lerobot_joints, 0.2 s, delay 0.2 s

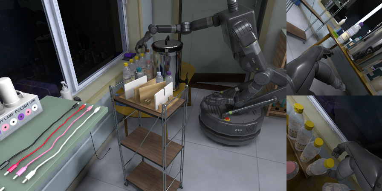R joints 88 20 -57 50 46 -61 20, 787 -192 687, 1 -2 -100, 99 10 1, 44, tips 15 17 124, 24 76 125, 6 76 125, -10 40 66, -21 39 59. L joints -16 11 -35 62 32 71 65, 220 108 420, 75 -66 0, -66 -75 0, 96, tips 15 10 124, 21 -104 125, 4 -104 125, -13 -104 122, -28 -103 103. Torso joints 98. Base. Camera 531 1556 1278, 13 -85 -51, -99 -12 -6
{"right_j1.pos": 88.5, "right_j2.pos": 19.7, "right_j3.pos": -57.4, "right_j4.pos": 50.3, "right_j5.pos": 46.2, "right_j6.pos": -61.3, "right_j7.pos": 19.9, "right_grip.pos": 46, "right_thumb_x.pos": 15.2, "right_thumb_y.pos": 17.3, "right_thumb_z.pos": 124.0, "right_index_x.pos": 24.0, "right_index_y.pos": 76.2, "right_index_z.pos": 125.0, "right_middle_x.pos": 6.5, "right_middle_y.pos": 76.3, "right_middle_z.pos": 125.1, "right_ring_x.pos": -9.8, "right_ring_y.pos": 40.0, "right_ring_z.pos": 65.8, "right_little_x.pos": -21.5, "right_little_y.pos": 39.2, "right_little_z.pos": 59.4, "left_j1.pos": -15.9, "left_j2.pos": 11.0, "left_j3.pos": -35.3, "left_j4.pos": 62.5, "left_j5.pos": 32.3, "left_j6.pos": 71.3, "left_j7.pos": 65.3, "left_grip.pos": 100, "left_thumb_x.pos": 14.6, "left_thumb_y.pos": 10.2, "left_thumb_z.pos": 123.6, "left_index_x.pos": 21.4, "left_index_y.pos": -103.6, "left_index_z.pos": 124.9, "left_middle_x.pos": 4.0, "left_middle_y.pos": -103.7, "left_middle_z.pos": 125.3, "left_ring_x.pos": -12.6, "left_ring_y.pos": -104.3, "left_ring_z.pos": 121.7, "left_little_x.pos": -28.4, "left_little_y.pos": -102.7, "left_little_z.pos": 103.2, "t1.pos": 98.0, "forward.pos": 0.0, "left.pos": 0.0, "turn_left.pos": 0.0}

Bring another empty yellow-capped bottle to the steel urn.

{"right_j1.pos": 87.6, "right_j2.pos": 26.5, "right_j3.pos": -53.9, "right_j4.pos": 57.3, "right_j5.pos": 56.4, "right_j6.pos": -64.1, "right_j7.pos": 5.0, "right_grip.pos": 46, "right_thumb_x.pos": 15.4, "right_thumb_y.pos": 16.9, "right_thumb_z.pos": 124.1, "right_index_x.pos": 24.1, "right_index_y.pos": 76.3, "right_index_z.pos": 125.0, "right_middle_x.pos": 6.0, "right_middle_y.pos": 76.3, "right_middle_z.pos": 125.1, "right_ring_x.pos": -9.8, "right_ring_y.pos": 39.9, "right_ring_z.pos": 66.3, "right_little_x.pos": -21.3, "right_little_y.pos": 39.2, "right_little_z.pos": 59.6, "left_j1.pos": -15.9, "left_j2.pos": 11.0, "left_j3.pos": -35.3, "left_j4.pos": 62.5, "left_j5.pos": 32.3, "left_j6.pos": 71.3, "left_j7.pos": 65.4, "left_grip.pos": 100, "left_thumb_x.pos": 14.4, "left_thumb_y.pos": 9.9, "left_thumb_z.pos": 123.7, "left_index_x.pos": 21.3, "left_index_y.pos": -103.7, "left_index_z.pos": 125.2, "left_middle_x.pos": 4.0, "left_middle_y.pos": -104.1, "left_middle_z.pos": 125.2, "left_ring_x.pos": -12.5, "left_ring_y.pos": -104.7, "left_ring_z.pos": 121.7, "left_little_x.pos": -28.1, "left_little_y.pos": -102.6, "left_little_z.pos": 103.3, "t1.pos": 98.0, "forward.pos": 0.0, "left.pos": 0.0, "turn_left.pos": 0.0}
